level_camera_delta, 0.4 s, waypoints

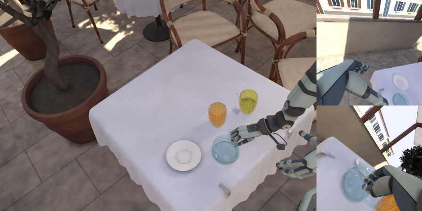R 161 980 576, -39 92 1, -92 -39 1, 2, tips 13 35 103, 18 49 105, 3 50 105, -11 56 102. L 225 621 336, -40 67 63, 66 -27 70, 81, tips 13 10 103, 18 -89 104, 3 -89 105, -11 -90 102. Camera 1060, -13 76 64, 99 16 0

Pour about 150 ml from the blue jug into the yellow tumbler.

R500494500500500500498t500508499i499493499m500498500r500499500 L500500500
